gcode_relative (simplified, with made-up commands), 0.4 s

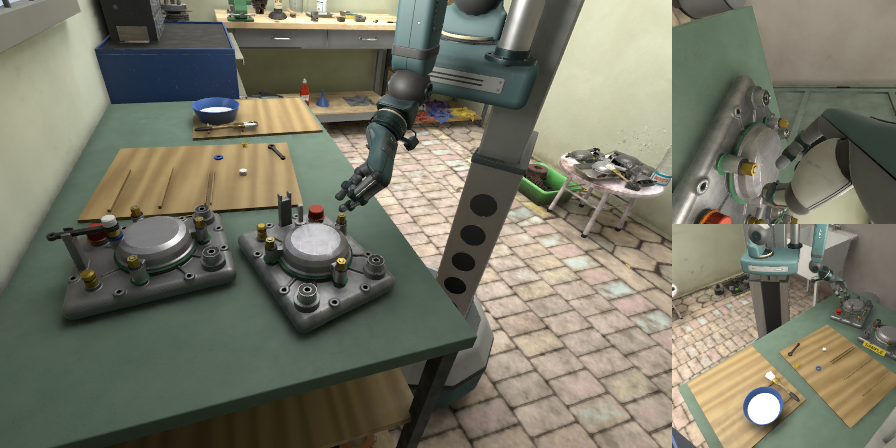R 108 466 912, 53 42 -74, -61 79 1, 10, tips 15 29 124, 15 65 125, 6 43 74. Base. Camera -133 946 1251, 38 -71 -59, -86 -50 6

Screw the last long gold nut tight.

G91 G1 X-0.2 Y-0.2 Z-27.1 A-0.1 B-0.4 C0.3 S10.4
